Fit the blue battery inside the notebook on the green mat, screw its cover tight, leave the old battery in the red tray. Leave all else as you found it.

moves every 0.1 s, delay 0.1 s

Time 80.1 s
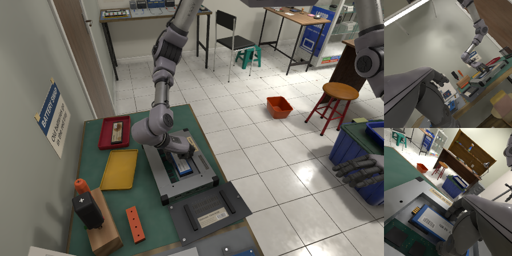C541 R482659391503600500592497540056t515512624i524582626m505584625r489540562l473538556e470577450 L610630345432573492573568509096t515512623i526395624m505394625r484394622l460398603e643571413

R500467497500505500500t500503500i500499500m500499500r500500503l500500503
R502476493501511499500t500506500i500497500m500496500
R504490490502517497500t500509500i499494500m500493500
R504498489502520496500t500504500m500490500
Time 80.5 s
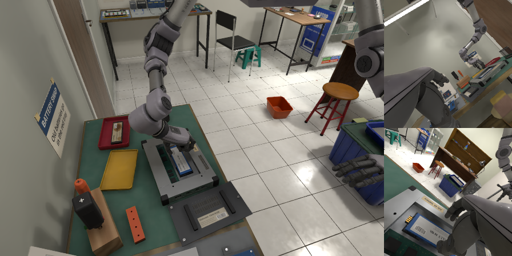C541 R483648389503600501596496529049t515516624i523579625m505581625r489540566l473537559e462571453 L609630345432573492573568509096t515512623i526395624m505394625r484394622l460398603e643571413

R503500489501520497500t500503500i500495500m500490500
R503500489501519498500t500503500i500495500m500496500
R503500488500519497500m500497500
R503500488500519497500t501500500i500499500m500499500
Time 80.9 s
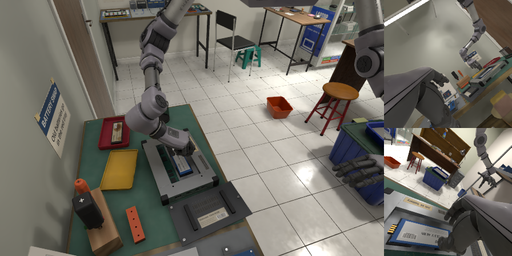C541 R485647384508600501600492499035t515521624i523572625m505571625r489540566l473537559e459569454 L609630345432573492573568509096t515512623i526395624m505394625r484394622l460398603e643571413

R503500489500519497500t501507499i500496499m500495499r500500499l500500499
R504500489500520497500t500501500i500499500m500499500r500500501l500500501
R503500489500520497500t500503500i500498500m500499500r500500501l500500501
R503500490500519497500t499498501i500501501m500502501
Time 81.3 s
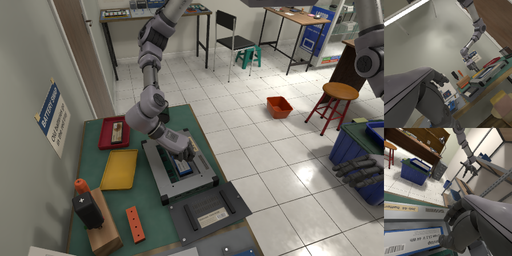C541 R486647379512599499595488470029t515525624i522569625m505568625r489540566l473537559e458568457 L609630345432573492573568509096t515512623i526395624m505394625r484394622l460398603e643571413

R503500489499519497500i500501500
R504500490499519497500t500499500
R504500489499520497500
R503500489499520498500
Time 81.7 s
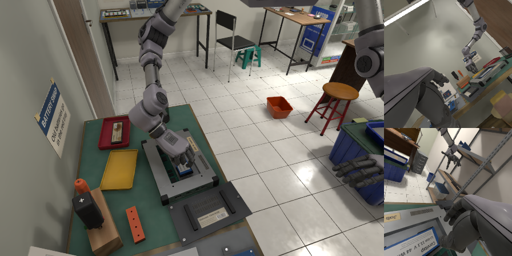C541 R488647374516599495582484445031t515524625i523570625m505570625r489540567l473537560e459568461 L609630345432573492573568509096t515512623i526395624m505394625r484394622l460398603e643571413

R504500489498519498500
R504500490498519498500
R504500490498519498500
R504500490498519498500
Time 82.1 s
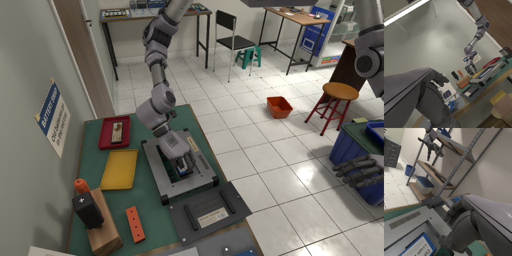C541 R489647370517598489565480426031t515524624i523570625m505570625r489540567l473537560e462570465 L609630345432573492573568509096t515512623i526395624m505394625r484394622l460398603e643571413

R504501490498520498500
R505501490497519498500
R505500489497520498500
R504500489498520499500
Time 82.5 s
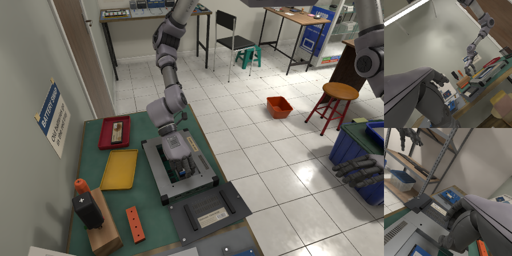C541 R491647365516597480537475411031t515524624i523570625m505570625r489540567l473537560e474577471 L609630345432573492573568509096t515512623i526395624m505394625r484394622l460398603e643571413

R504501489498520499500
R505501489497520499500
R505501489497520499500
R504500489497520500500
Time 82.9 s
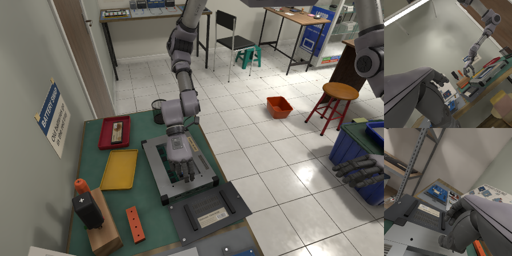C541 R492647360511596473509472404031t515524624i523570625m505570625r489540567l473537560e489583472 L609630345432573492573568509096t515512623i526395624m505394625r484394622l460398603e643571413

R504500489497520500500
R505501489497520500500
R506501489497519500500
R505500489497519500500
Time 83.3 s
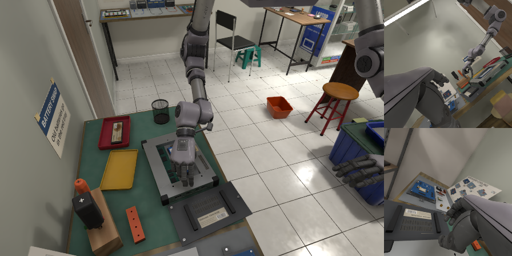C541 R494647355503594467481468407031t515524624i523570625m505570625r489540567l473537560e500586470 L610630345432573492573568509096t515512623i526395624m505394625r484394622l460398603e643571413

R505500489497520500500
R505500488496520500500
R505499487496520501500
R505499488497519501500
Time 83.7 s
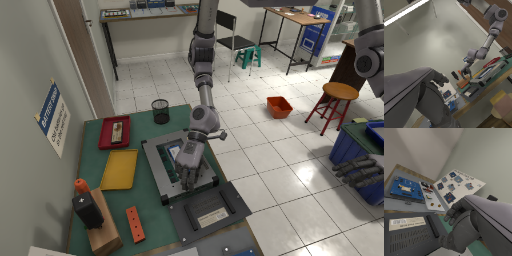C541 R496648350493593463455464418031t515524624i523570625m505570625r489540567l473537560e508588464 L610630345432573492573568509096t515512623i526395624m505394625r484394622l460398603e643571413

R505499488497519501500
R505500489497519501500
R505500488497520501500
R505500488498520501500
